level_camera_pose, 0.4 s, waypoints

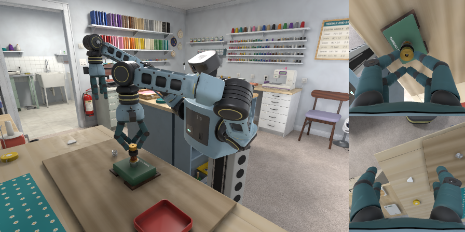R -344 175 864, 0 100 0, 46 0 -89, 112, tips 19 -66 131, 19 66 131, -19 66 131, -19 -66 131. L -133 272 556, 0 100 0, -95 0 -30, 21, tips 18 18 131, 19 -19 131, -19 -7 127, -19 7 127. Base. Camera 384, 0 31 95, 100 -1 0
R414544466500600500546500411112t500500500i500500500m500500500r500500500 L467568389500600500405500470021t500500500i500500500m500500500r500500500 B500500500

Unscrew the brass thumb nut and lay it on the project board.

L463568386500600500476501403006t500492497i500514495m500501500r500498499
